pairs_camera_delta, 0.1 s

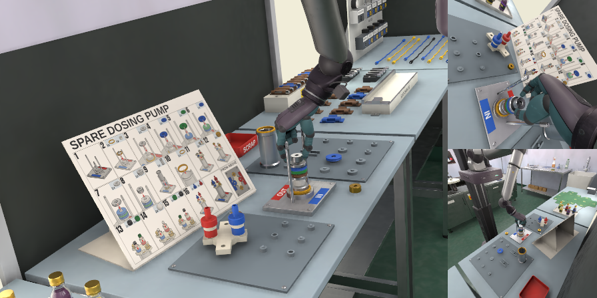R 168 15 1291, 11 91 40, -98 18 -13, 18, tips 12 23 124, 15 68 125, 7 44 63, -9 41 57, -22 41 51. Base. Camera 1369, -13 -94 -32

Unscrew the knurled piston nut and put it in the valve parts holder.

position x=+1 y=+0 z=+0 rotation rx=+11.9 ry=+26.8 rz=+8.1 grip=-1 thumb thumb_x=+1 thumb_y=+2 thumb_z=+0 index index_x=+0 index_y=+0 index_z=+0 middle middle_x=+0 middle_y=+0 middle_z=+0 ring ring_x=+0 ring_y=+0 ring_z=+0 little little_x=+0 little_y=+0 little_z=+0 | base forward=+0 left=+0 turn_left=+0.0
